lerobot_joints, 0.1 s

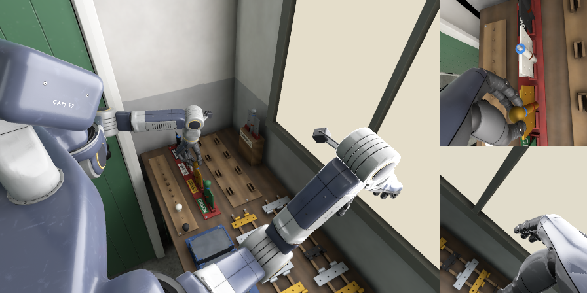R joints -10 67 15 87 -15 -115 -11, 581 -199 1259, 0 0 -100, 100 0 0, 96, tips 15 -12 123, 21 106 124, 4 106 125, -13 107 122, -28 104 102. L joints 65 70 -92 89 61 -98 138, 455 357 989, 17 -37 -91, 37 -84 41, 19, tips 14 -29 124, 24 -63 125, 6 -64 125, -10 -40 61, -21 -39 55. Torso joints 710. Base. Camera 111 -338 1749, 42 63 -66, 83 -55 0
{"right_j1.pos": -10.0, "right_j2.pos": 67.4, "right_j3.pos": 14.6, "right_j4.pos": 86.9, "right_j5.pos": -14.7, "right_j6.pos": -114.8, "right_j7.pos": -11.2, "right_grip.pos": 100, "right_thumb_x.pos": 15.0, "right_thumb_y.pos": -12.1, "right_thumb_z.pos": 123.1, "right_index_x.pos": 21.1, "right_index_y.pos": 105.7, "right_index_z.pos": 124.2, "right_middle_x.pos": 4.0, "right_middle_y.pos": 106.3, "right_middle_z.pos": 125.3, "right_ring_x.pos": -12.5, "right_ring_y.pos": 106.7, "right_ring_z.pos": 121.6, "right_little_x.pos": -28.1, "right_little_y.pos": 104.4, "right_little_z.pos": 102.2, "left_j1.pos": 65.0, "left_j2.pos": 70.2, "left_j3.pos": -91.8, "left_j4.pos": 89.1, "left_j5.pos": 61.5, "left_j6.pos": -97.5, "left_j7.pos": 138.2, "left_grip.pos": 20, "left_thumb_x.pos": 14.1, "left_thumb_y.pos": -29.3, "left_thumb_z.pos": 124.3, "left_index_x.pos": 23.7, "left_index_y.pos": -62.7, "left_index_z.pos": 125.1, "left_middle_x.pos": 5.8, "left_middle_y.pos": -64.1, "left_middle_z.pos": 125.1, "left_ring_x.pos": -9.6, "left_ring_y.pos": -39.8, "left_ring_z.pos": 60.9, "left_little_x.pos": -20.7, "left_little_y.pos": -39.3, "left_little_z.pos": 55.2, "t1.pos": 709.7, "forward.pos": 0.0, "left.pos": 0.0, "turn_left.pos": 0.0}

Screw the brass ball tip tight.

{"right_j1.pos": -10.0, "right_j2.pos": 67.4, "right_j3.pos": 14.6, "right_j4.pos": 86.9, "right_j5.pos": -14.7, "right_j6.pos": -114.8, "right_j7.pos": -11.1, "right_grip.pos": 100, "right_thumb_x.pos": 14.9, "right_thumb_y.pos": -12.0, "right_thumb_z.pos": 123.1, "right_index_x.pos": 21.1, "right_index_y.pos": 105.6, "right_index_z.pos": 124.2, "right_middle_x.pos": 3.9, "right_middle_y.pos": 106.3, "right_middle_z.pos": 125.3, "right_ring_x.pos": -12.6, "right_ring_y.pos": 106.7, "right_ring_z.pos": 121.6, "right_little_x.pos": -28.2, "right_little_y.pos": 104.3, "right_little_z.pos": 102.2, "left_j1.pos": 65.9, "left_j2.pos": 71.0, "left_j3.pos": -93.0, "left_j4.pos": 89.8, "left_j5.pos": 60.7, "left_j6.pos": -94.9, "left_j7.pos": 128.1, "left_grip.pos": 5, "left_thumb_x.pos": 17.0, "left_thumb_y.pos": -44.3, "left_thumb_z.pos": 120.4, "left_index_x.pos": 22.8, "left_index_y.pos": -56.9, "left_index_z.pos": 123.2, "left_middle_x.pos": 5.8, "left_middle_y.pos": -57.3, "left_middle_z.pos": 122.2, "left_ring_x.pos": -9.7, "left_ring_y.pos": -39.8, "left_ring_z.pos": 58.8, "left_little_x.pos": -20.1, "left_little_y.pos": -40.0, "left_little_z.pos": 54.5, "t1.pos": 709.6, "forward.pos": 0.1, "left.pos": 0.0, "turn_left.pos": 0.0}
